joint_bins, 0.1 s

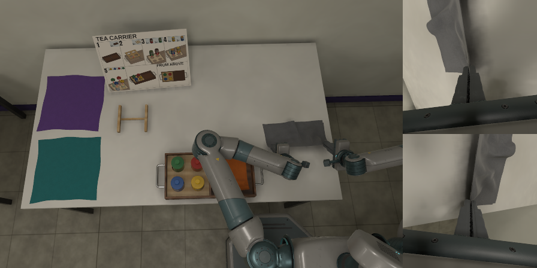R joints 92 40 -108 139 43 -84 13, 544 -157 39, 57 3 -82, 82 3 57, 2. L joints 87 28 -102 136 45 -96 22, 533 93 39, 57 2 -82, -82 -3 -57, 2. Torso joints 637. Base. Camera 141 436 1417, 32 0 -95, -1 -100 0

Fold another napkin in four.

123 127 125 132 116 122 133 4 124 127 124 131 119 123 132 0 128 128 128 128
